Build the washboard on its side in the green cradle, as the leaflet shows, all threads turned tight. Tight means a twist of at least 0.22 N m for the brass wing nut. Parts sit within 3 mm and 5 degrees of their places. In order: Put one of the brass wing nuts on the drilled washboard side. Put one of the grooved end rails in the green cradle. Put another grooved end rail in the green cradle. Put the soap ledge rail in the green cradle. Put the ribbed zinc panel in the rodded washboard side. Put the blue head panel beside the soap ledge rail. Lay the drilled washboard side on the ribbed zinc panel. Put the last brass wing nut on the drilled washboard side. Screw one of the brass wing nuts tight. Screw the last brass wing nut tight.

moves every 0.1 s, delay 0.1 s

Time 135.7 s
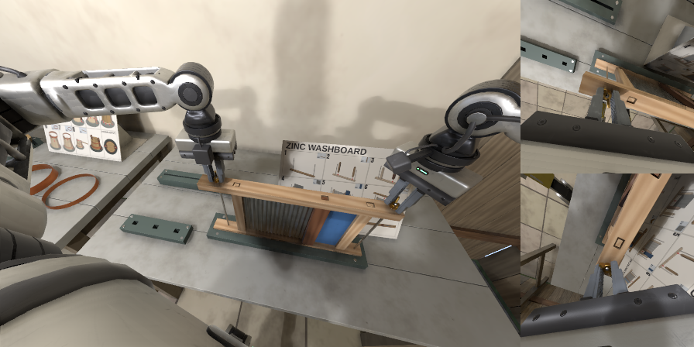C544 R574581303500600500454500589015e615516244 L473581322500600500600500493015e403527308 E524545

R500500500500530500500 L500500500500531500500
R500500500500544500500e499494500 L500500500500544500500
R500500500500552500500 L500500499500552500500
R500500499500556500500 L500500499500556500500
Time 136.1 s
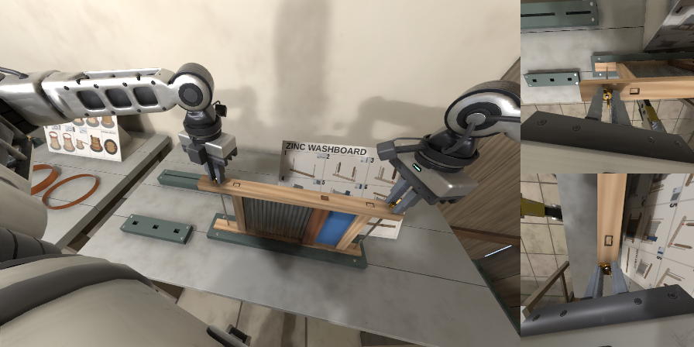C544 R574581303500600500512500599015e615515244 L474581322500600500579500438015e403528308 E524545

R500500499500557500500 L500500499500556500500e501498500
R500500500500557500500e498493500 L500500500500556500500
R500500500500556500500 L500500500500557500500
R500500500500556500500 L499500500500557500500
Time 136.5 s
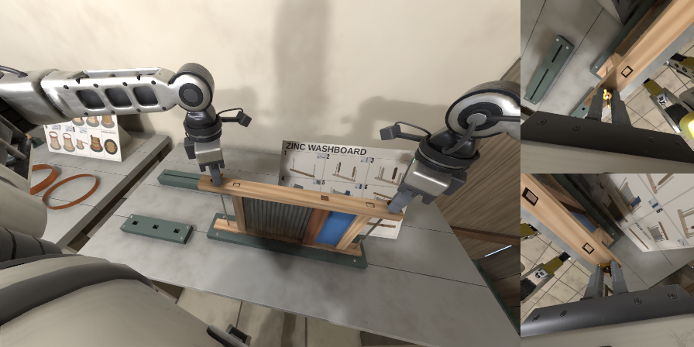C544 R574581303500600500575500566015e614514244 L474581322500600500518500402015e403527308 E524545

R500500500500557500500 L499500499500557500500
R500500500499557499500e497493501 L499500500501557500500
R500500500499557499500 L499500500500557500500
R500500500500557500500 L499500500500556500500
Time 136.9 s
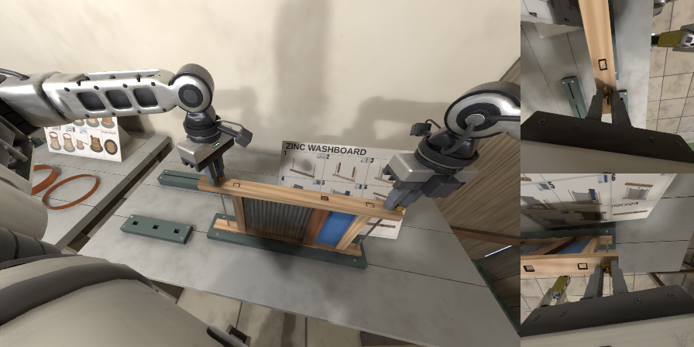C544 R574581303500600500599500489015e614511244 L473581322500600500438500421015e402528308 E524545

R500500500500557500500e497492500 L499500500500556500500e499499500
R500500500500557499500 L499500500500557500500
R500500500500557499500 L499500500500557500500
R500500500500556500500e496492501 L499500500501557500500
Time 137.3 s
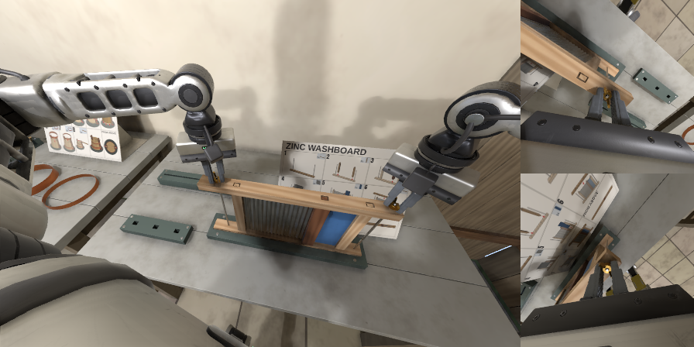C544 R574581303500600500558500418015e612508244 L473581322500600500400500493015e403528308 E524545

R500500500499556500500 L499500500501557500500
R500500500499557500500 L499500500500557500500e501499500
R500500500500556500500 L500500500500555500500
R500500500500548500500 L500500500500548500500
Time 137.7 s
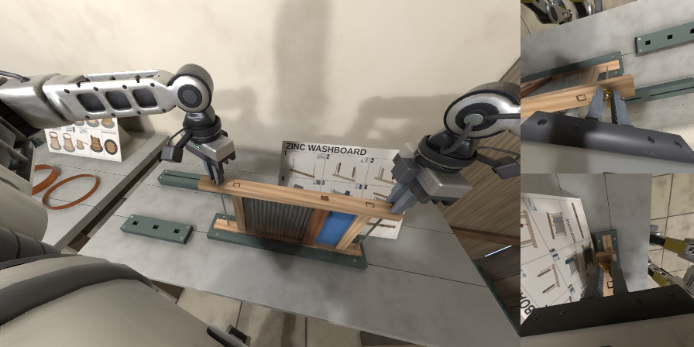C544 R574581303500600500478500402015e611505244 L473581322500600500428500569015e402529308 E524545

R500500500499537500534 L500500500500538500534
R500500500499520500500 L500500500500521500500
R500500500500502500500 L500500500500502500500
R500500500500482500500 L500500500500482500500
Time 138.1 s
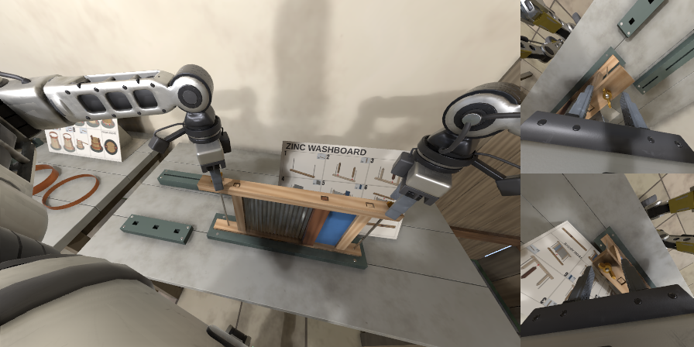C544 R574581303500600500439500421049e610503245 L473581322500600500465500594049e402529308 E524545

R500500500500466500500e501503500 L500500500500466500500e500497500
R500500500500454500500 L500500500500454500500
R500500499500447500500 L500500500500447500500
R500500499500444500500 L500500500500444500500
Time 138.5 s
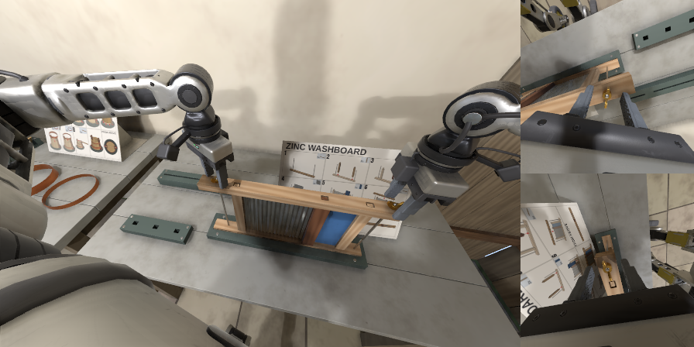C544 R574581303500600500488500401049e610504245 L473581322500600500422500562049e402529308 E524545

R500500500500443500500 L501500500500443500500e500497500
R500500500500443501500e503506499 L501500500500443500500
R500500500500444501500 L500500500500443500500
R500500500500444500500 L500500500500443500500
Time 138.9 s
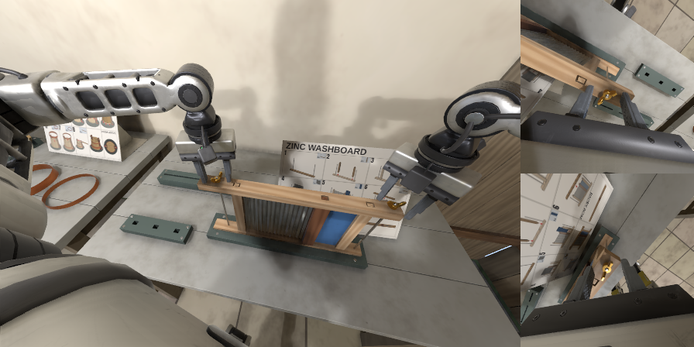C544 R574581302500600500566500425049e612508244 L473581322500600500401500483049e402528308 E524545

R500500500500443500500 L500500500500444500500
R500500500500443500500 L500500500500444500500
R500500500500444500500e502504499 L500500500499443500500
R500500500500444501500 L500500500499443500500
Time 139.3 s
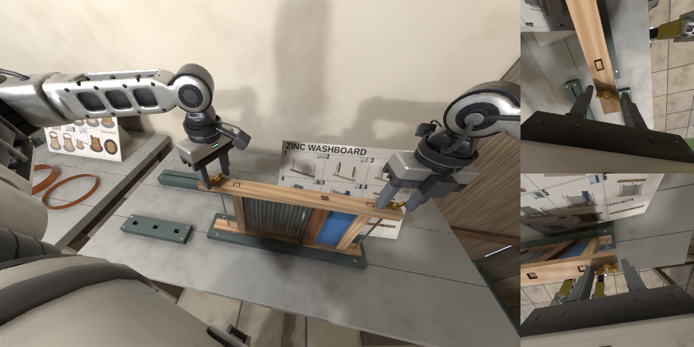C544 R574581303500600500600500499049e613511244 L473581322500600500446500416049e403528308 E524545

R500500500500444501500 L500500500500445500500e500498500
R500500500500450500500 L500500500500450500500
R500500500500458500460 L500500500500458500460
R500500500500474500460 L499501500500473500460
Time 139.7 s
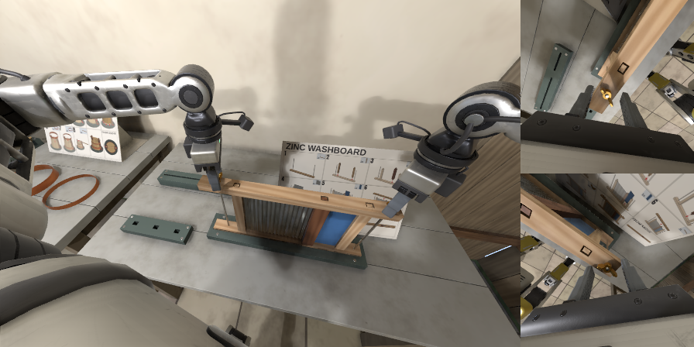C544 R574581302500600499568500573035e614514244 L473581322500600500527500404048e403528308 E524545

R500500501500488500465 L500500500500488500460
L500500500500497500483
hold
hold
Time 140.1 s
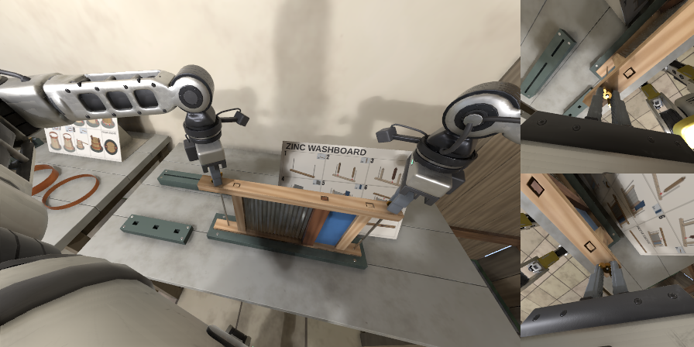C544 R574581303500600500560500580015e614515244 L473582322500600500537500407015e402529308 E524545

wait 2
R500500499500519500500 L500500500500519500500
R500500499500538500500e499494499 L500500500500538500500e501497499
R500500500500550500500 L500500500500549500500
R500500500500554500500 L500500500500554500500
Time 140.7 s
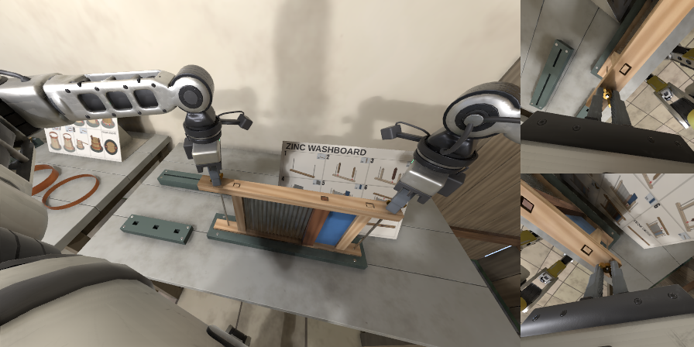C544 R574581303500600500579500561015e614513244 L473581322500600500511500401015e402528308 E524545

R500500500500556500500 L500500500500556500500
R500500499500557500500e497492500 L500500499500557500500
R500500499500557500500 L500500499500557500500
R500500500500557499500 L500500499500557500500e501498500
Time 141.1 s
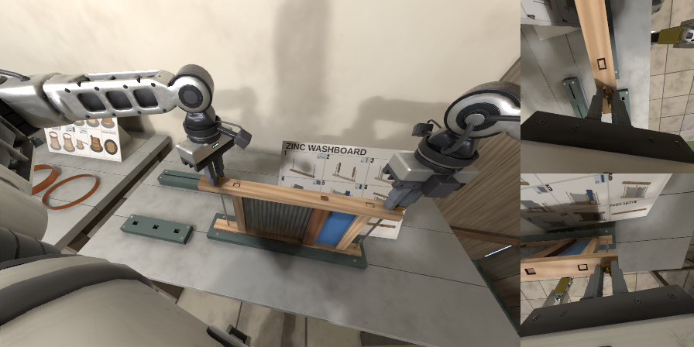C544 R574581303500600500599500484015e613511244 L473581322500600500435500424015e402529308 E524545

R500500500500557499500 L500500500500556500500
R500500500500556500500 L500500500500556500500
R500500500500556500500 L500500500500557500500
R500500500499557500500e495490501 L500500500500557500500
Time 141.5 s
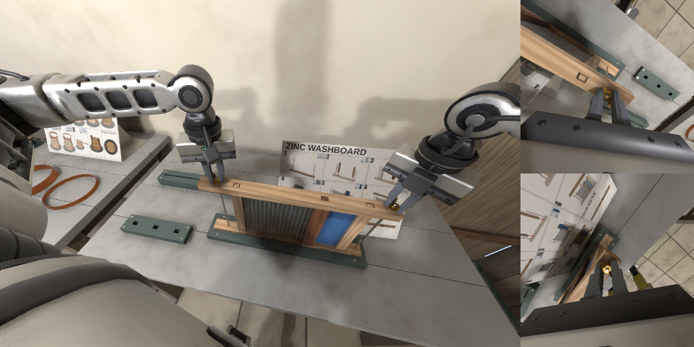C544 R574581302500600500555500416015e613508244 L473581322500600500400500497015e402529308 E524545

R500500500499557500500 L500500500500557500500
R500500500500556499500 L500500499500556500500e501498500
R500500499500552499500 L499500499500552500500
R500500500499545500534 L499500499500545500534
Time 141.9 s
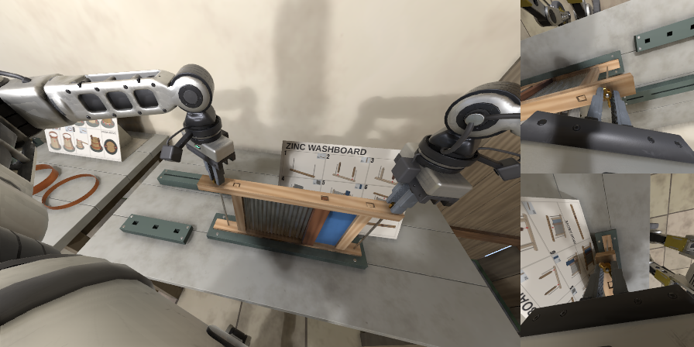C544 R574581302500600500466500406015e610503244 L473581322500600500438500578015e402529308 E524545

R500500500499526500500 L499500500500526500500
R500500500500504500500 L499500500500504500500
R499500500500479500500 L500500500500480500500
R500500500500461500500 L501500500499462500500
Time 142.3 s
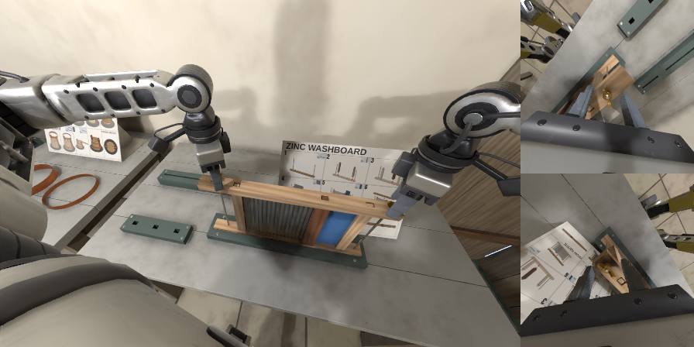C544 R574581302500600500443500418049e610503244 L473581322500600500460500592049e402529308 E524545

R501500500500450500500 L501500501499451500500e502498501
R500500500500445500500 L500500500500446500500
R500500500500444500500e503506500 L500500500500444500500
R500500500500444501500 L500500500500444500500
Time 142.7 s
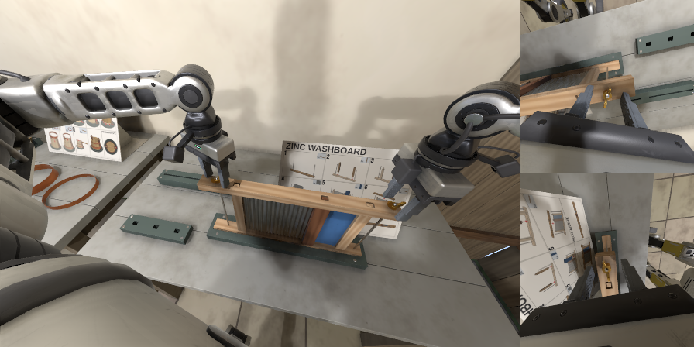C544 R574581302500600500503500400049e611506244 L473581322500600500414500551049e402529308 E524545

R500500500500443500500 L500500500500443500500
R500500500500443500500 L500500500500443500500e501498500
R500500500500443500500 L500500500500443500500
R500500500500444500500 L500499500500444500500
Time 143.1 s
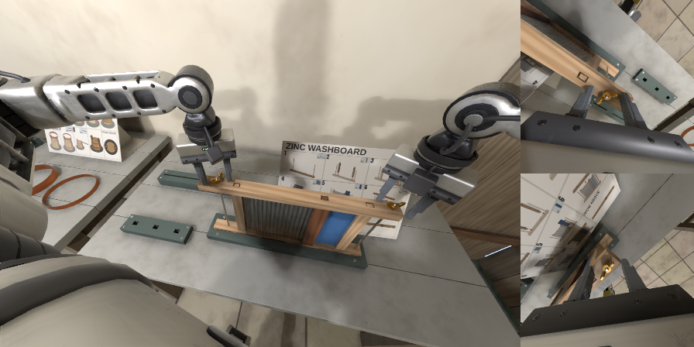C544 R574581302500600500576500435049e613509244 L473582322500600500405500470049e402529308 E524545

R500501500500444501500e501505500 L500500500499444500500
R500500500500443501500 L500500500499443500500e501496500
R500500500500443500500 L500500500500443500500
R500500500500444500500 L500499500500444500500
